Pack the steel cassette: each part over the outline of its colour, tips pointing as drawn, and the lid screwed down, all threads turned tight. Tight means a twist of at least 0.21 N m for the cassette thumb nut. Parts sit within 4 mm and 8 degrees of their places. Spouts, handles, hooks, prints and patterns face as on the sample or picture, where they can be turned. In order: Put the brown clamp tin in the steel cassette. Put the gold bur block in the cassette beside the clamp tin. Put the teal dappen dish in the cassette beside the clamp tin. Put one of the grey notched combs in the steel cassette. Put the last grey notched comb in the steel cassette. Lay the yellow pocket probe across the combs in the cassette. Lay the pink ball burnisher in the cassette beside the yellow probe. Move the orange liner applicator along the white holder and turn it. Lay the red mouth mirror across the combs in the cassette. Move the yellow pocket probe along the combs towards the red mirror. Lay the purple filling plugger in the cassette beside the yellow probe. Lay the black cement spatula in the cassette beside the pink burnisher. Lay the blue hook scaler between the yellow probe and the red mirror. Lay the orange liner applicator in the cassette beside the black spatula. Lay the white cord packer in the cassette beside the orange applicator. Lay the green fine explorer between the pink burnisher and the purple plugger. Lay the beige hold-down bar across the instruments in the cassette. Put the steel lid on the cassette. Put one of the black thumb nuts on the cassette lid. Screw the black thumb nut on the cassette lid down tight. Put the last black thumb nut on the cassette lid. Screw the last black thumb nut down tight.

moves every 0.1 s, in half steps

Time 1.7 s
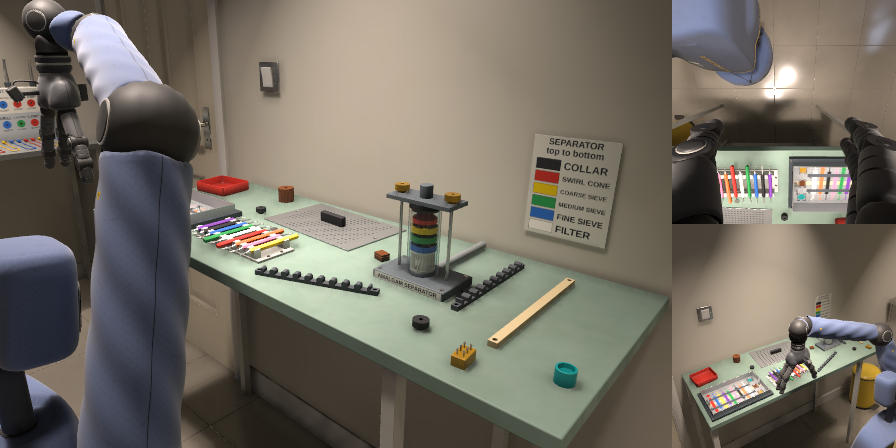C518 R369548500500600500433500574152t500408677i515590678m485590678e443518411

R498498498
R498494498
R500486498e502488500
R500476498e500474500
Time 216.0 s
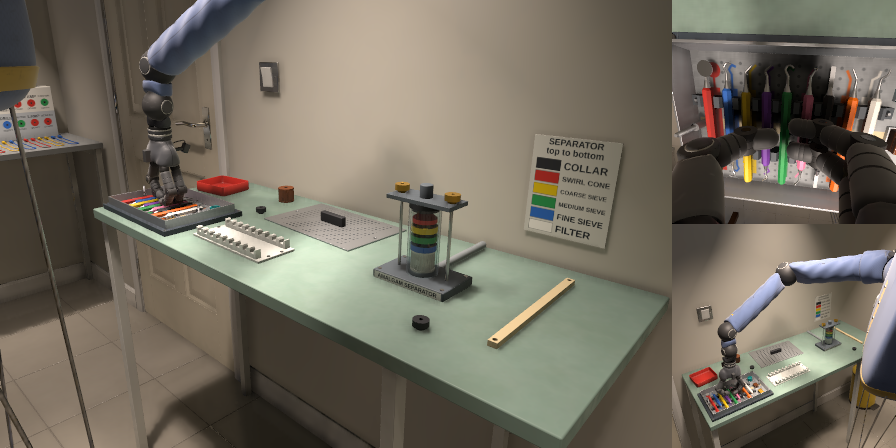C518 R383592592495600508571509430010t500482658i515514660m485514659e465454530

R498488498i500502500m500502500e494490505
R498478498m500501501e498484504
R498470498t500500501m500501501e502486502
R498468498
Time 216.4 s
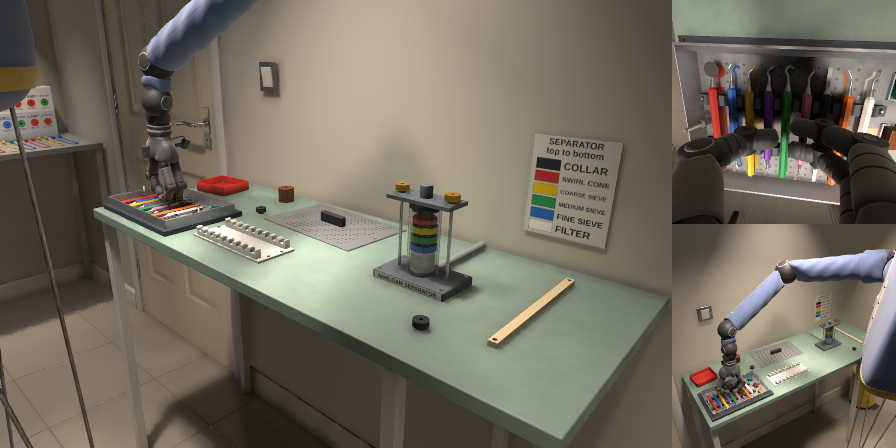C518 R383589592495600508571509430012t500482658i515516660m485516660e466451531

R498468498
R498474498
R498484498
hold
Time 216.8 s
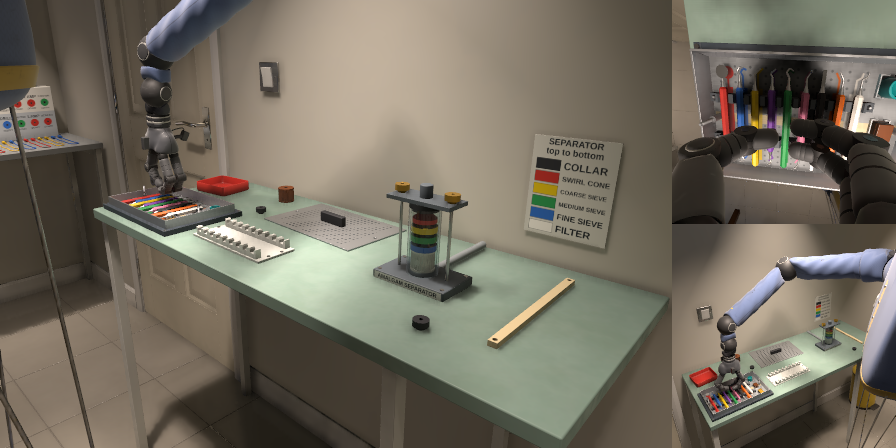C518 R383584592495600508571509430012t500482659i515516660m485516660e467448531

hold
hold
R509484491t500492500i500508500m500508500
R522470482
R541452469
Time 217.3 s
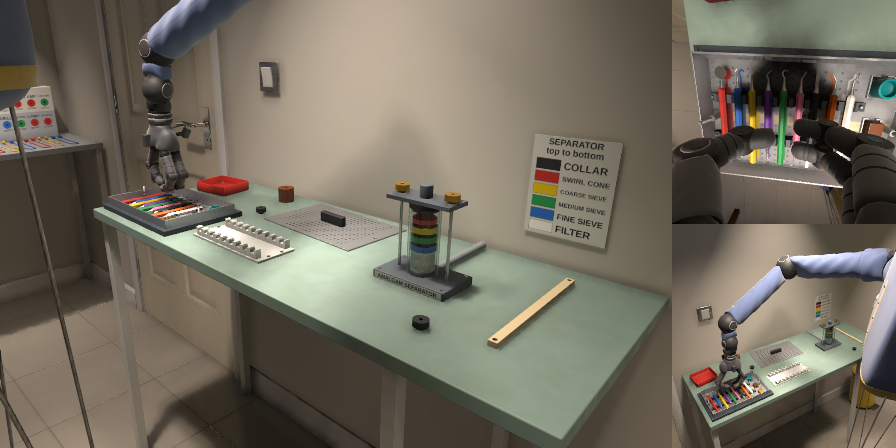C518 R385581591495600508571509430023t500477659i515522660m485522660e471446530

R558438458
R569424450498500498500
R573420446
R575418448
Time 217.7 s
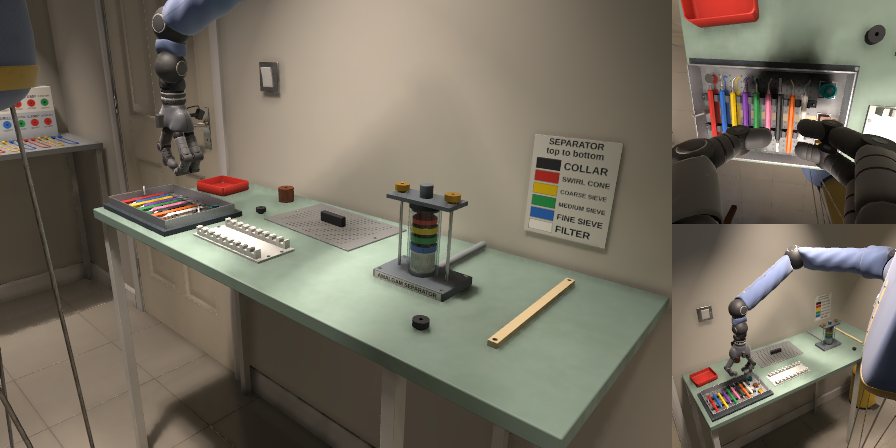C518 R400566581495600508571509430028t500474658i515524660m485524660e488436522

R575418448
R575420446496500498500e575442448
R576422444
R582430441
